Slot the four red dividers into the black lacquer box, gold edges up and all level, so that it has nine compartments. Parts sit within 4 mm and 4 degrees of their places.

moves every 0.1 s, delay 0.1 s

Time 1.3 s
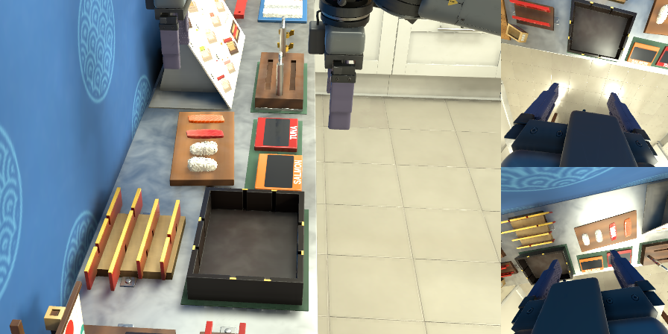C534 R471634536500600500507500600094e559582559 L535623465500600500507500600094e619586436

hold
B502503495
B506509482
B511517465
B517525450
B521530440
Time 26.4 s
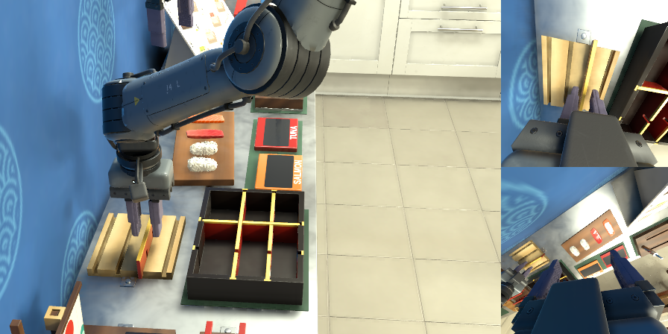C534 R467634559500600500541500591094e558582550 L461689477500600500600500493024e511584427

L499504500
hold
hold
hold
hold
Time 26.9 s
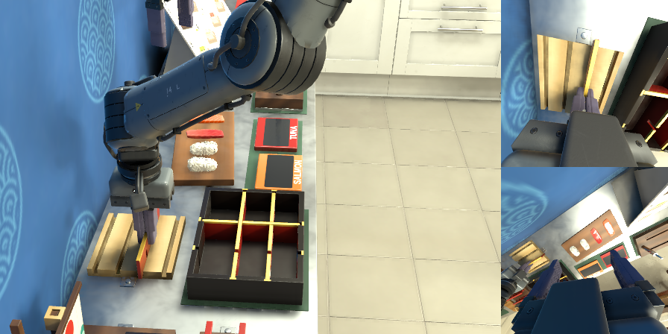C534 R467634559500600500541500591094e558582550 L461692477500600500600500493005e510583429

hold
L500488500
L501475500
L501469499
L504468499
L512475496500494500500
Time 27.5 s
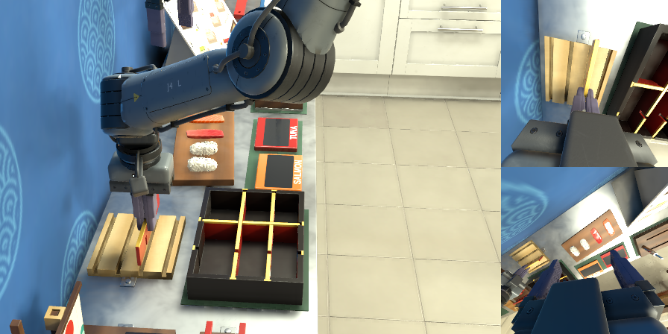C534 R467634559500600500541500591094e558582550 L461685477500600501600500493005e512584424

L522485492499486500500
L534494489499474499500
L541499488500462500500
L545501487500454500500
L545501486500450500500
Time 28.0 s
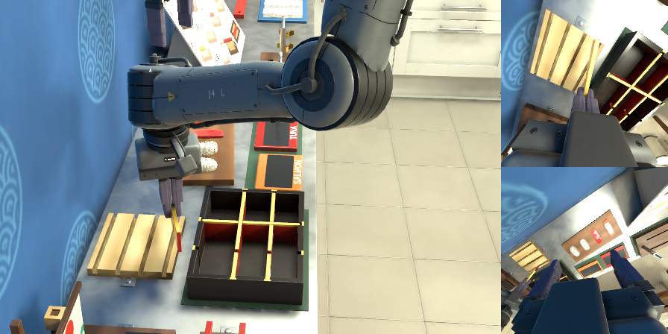C534 R467634559500600500541500591094e558582550 L475675473500600500595500531005e530589416

L544502486500449500500
L543502486500450500500
L539503488500456500500
L532503490500463500500
L521502494500475500500
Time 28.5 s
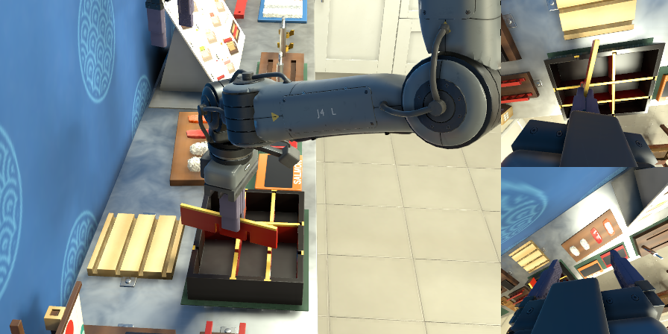C534 R468634559500600500541500591094e558582550 L499676465500600500532500595005e560588410

L510502497500488500500
L503501499500496500500
L501500500
hold
hold
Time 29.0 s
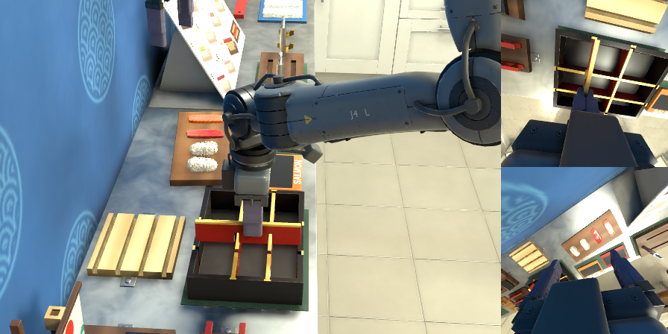C534 R467634559500600500541500591094e558582550 L505677463500600500507500600005e567586409

L500507500
L500514500
L499514500
L499513500
L500515500
